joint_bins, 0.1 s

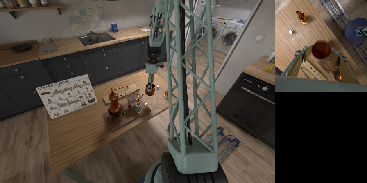R joints 30 38 113 -1 29 -71, 640 -353 245, 0 0 -100, -67 74 0, 83. Torso joints 223. Base. Camera 50 164 898, 61 -40 -68, -54 -84 0

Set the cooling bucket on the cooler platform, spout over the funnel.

126 127 128 128 128 115 107 128 128 128 128
